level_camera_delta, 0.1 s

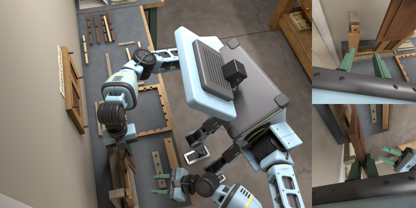R -104 994 346, 17 94 -30, 97 -11 22, 13. L 2 1095 255, -84 53 12, 14 0 99, 44. Base. Camera 1374, 0 87 48, 100 0 0

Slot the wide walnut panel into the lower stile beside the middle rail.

R499487462495501509487 L501499500500500500500 B500500500
